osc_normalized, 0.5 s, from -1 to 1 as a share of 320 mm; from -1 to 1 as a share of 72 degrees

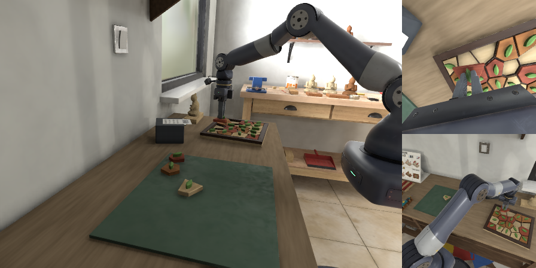R 611 -282 92, 0 0 -100, -10 -99 0, 12. Base. Camera 424 788 344, 24 -92 -30, -96 -26 5

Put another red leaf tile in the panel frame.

[0.049, -0.164, -0.065, 0.002, 0.001, 0.127, 1.00, 0.000, 0.000, 0.000]
